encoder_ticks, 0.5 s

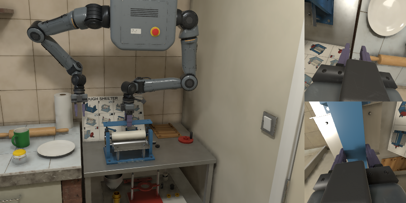R joints 0 11 -83 100 -41 -88 26, 34 63 189, 0 0 -100, 99 13 0, 56. L joints 57 70 -120 116 -47 -24 -45, 140 350 205, -26 -3 -97, -13 99 0, 32. Torso joints 764. Base. Camera -1437 147 761, 95 -14 -29, -14 -99 4
2044,2177,1106,3188,1586,1041,2346,56,2696,2841,679,3372,1517,1779,1538,32,764,0,0,2048

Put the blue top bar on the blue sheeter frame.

2063,2178,1085,3170,1596,1065,2357,46,2696,2841,678,3373,1518,1779,1538,32,764,0,0,2048
